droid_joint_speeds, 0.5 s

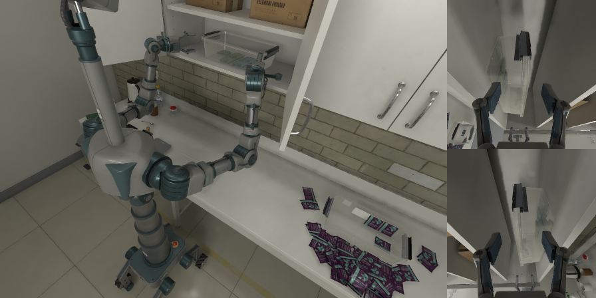R joints 77 19 -9 98 39 -77 97, 633 -203 778, 92 38 0, 0 1 -100, 70. L joints 77 17 -6 94 -139 75 90, 647 205 778, 90 -43 1, -1 0 100, 70. Torso joints 447. Base. Camera -291 -603 1120, 64 38 -67, 56 -83 7

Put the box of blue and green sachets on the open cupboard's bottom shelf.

[-0.06, 0.06, 0.07, 0.36, 0.03, -0.25, 0.17, 0.27, -0.08, 0.06, 0.04, 0.38, 0.02, 0.23, 0.20, 0.27, 0.000, 0.000, 0.000, 0.000]
